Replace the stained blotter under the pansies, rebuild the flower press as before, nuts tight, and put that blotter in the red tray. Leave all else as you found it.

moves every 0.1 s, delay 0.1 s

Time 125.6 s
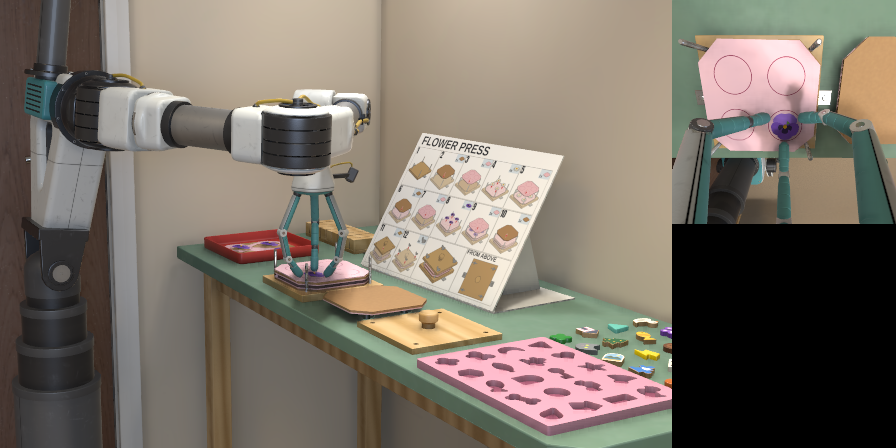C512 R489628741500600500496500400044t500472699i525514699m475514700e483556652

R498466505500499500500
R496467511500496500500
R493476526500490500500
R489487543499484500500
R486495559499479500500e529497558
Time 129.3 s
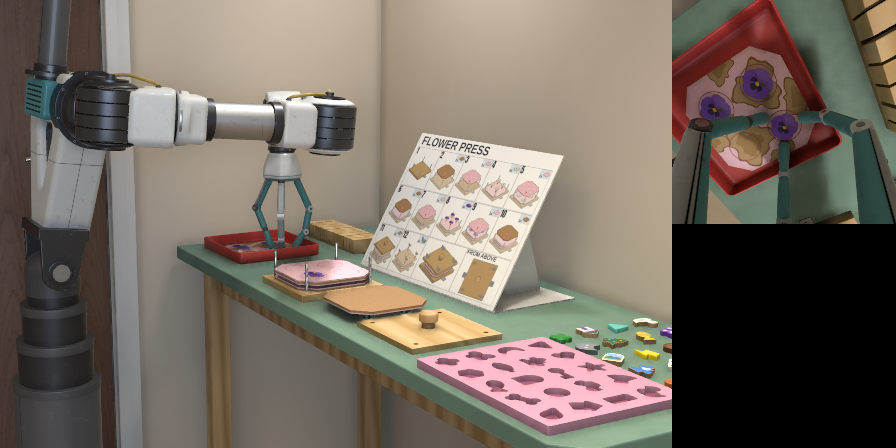C512 R471635824500600500586500448043t500472699i525514699m476514699e494561738

Rt500504500i496498500m504498500
Rt500504500i496498500m504498500
Rt500500501i500501500m504498500
Rt500501500i499499500m501499500
hold
Ri498498499
Rt500500499i498499499
hold
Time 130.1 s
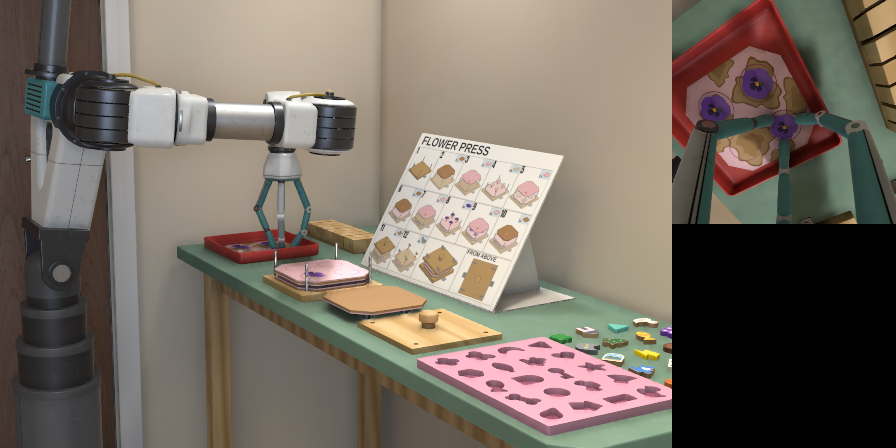C512 R471635824500600500586500448033t500477700i520511699m480512699e494561738

hold
Rt500501500i499500500
hold
hold
R499489500
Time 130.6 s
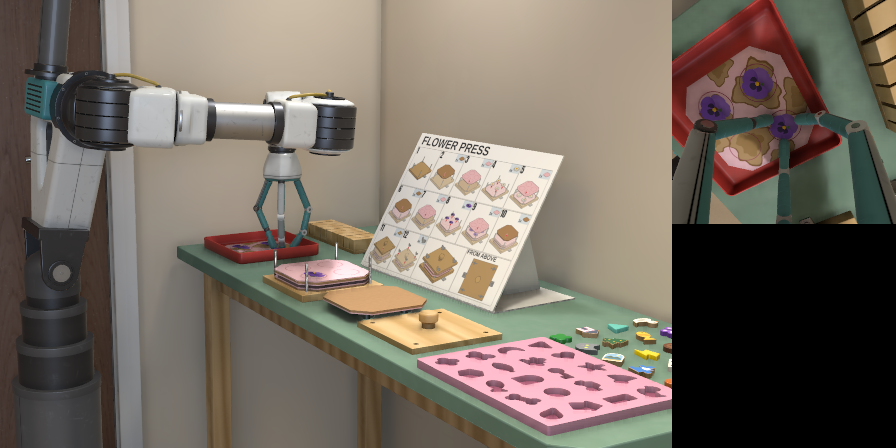C512 R472635824500600500586500448033t500477699i520512699m480512699e494561738

R499478499i499499500
R503469491
R508468480
R515473463
R522478449
